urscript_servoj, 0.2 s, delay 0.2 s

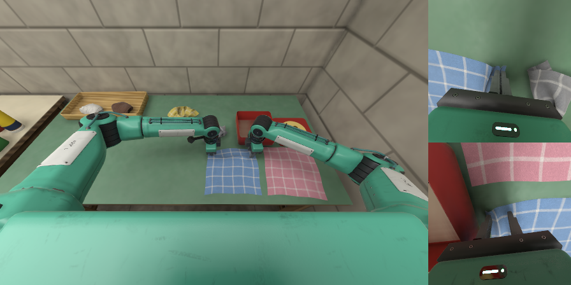R joints 49 41 -70 105 59 -89 -34, 525 -194 13, 1 0 -100, -100 -3 -1, 36. L joints 69 20 -97 95 69 -78 -10, 522 15 13, 0 0 -100, 100 3 0, 2. Torso joints 680. Base. Head 0 54. Camera 127 -1 660, 58 0 -81, 0 -100 0
servoj([0.8613, 0.7202, -1.2270, 1.8273, 1.0256, -1.5454, -0.5855]) # right
rq_move(171) # right
servoj([1.2119, 0.3443, -1.6867, 1.6568, 1.2024, -1.3690, -0.1663]) # left
rq_move(251) # left
set_torso([0.680])
set_base([0.000, 0.000, 0.0000])
set_head([0.0022, 0.9485])

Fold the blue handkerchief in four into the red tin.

servoj([0.8520, 0.7279, -1.2296, 1.8418, 1.0204, -1.5413, -0.5780]) # right
rq_move(195) # right
servoj([1.2091, 0.3435, -1.6887, 1.6535, 1.2023, -1.3676, -0.1675]) # left
rq_move(255) # left
